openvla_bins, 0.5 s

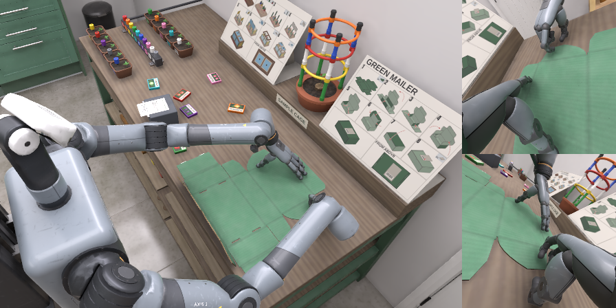R 281 208 1173, -3 54 84, 1 -84 54, 23, tips 17 20 108, 26 73 108, 6 44 75, -13 40 67. L 160 59 1290, -18 63 75, -95 -30 3, 96, tips 17 13 122, 33 -142 97, 6 -156 98, -22 -144 97. Base. Camera 1819, 2 -66 -75

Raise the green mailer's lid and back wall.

122 123 139 128 128 128 60 128 128 128 128 128 128 128 128 128 128 128 128 129 137 138 128 127 127 255 128 129 129 128 128 128 128 128 127 128 128 128 128 128 128
